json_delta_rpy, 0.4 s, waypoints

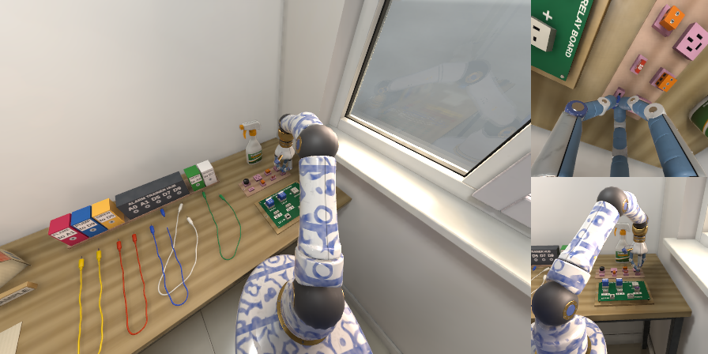R 614 -132 918, 1 0 -100, 95 31 1, 2, tips 0 -14 146, 6 3 146, -6 4 146. Camera 18 129 1538, 66 -19 -73, -27 -96 0

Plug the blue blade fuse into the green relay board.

{"arm": {"position": {"x": -74.6, "y": 18.4, "z": 27.1}, "rotation": {"roll": 0.0, "pitch": 0.1, "yaw": 0.0}, "grip": 0.00, "thumb": {"thumb_x": 0.0, "thumb_y": 8.5, "thumb_z": -3.9}, "index": {"index_x": -10.7, "index_y": -5.9, "index_z": -6.8}, "middle": {"middle_x": 10.1, "middle_y": -6.3, "middle_z": -6.6}}}
